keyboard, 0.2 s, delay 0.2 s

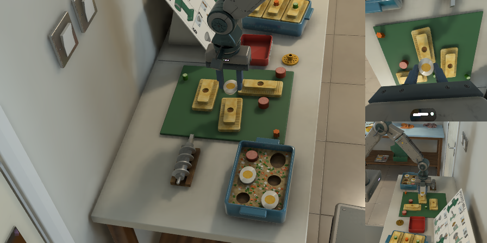R 8 953 1038, 0 100 0, -96 0 26, 39. Base. Camera 1047, -9 72 69, 99 13 0

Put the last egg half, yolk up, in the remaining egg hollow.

> d19 s43 x2
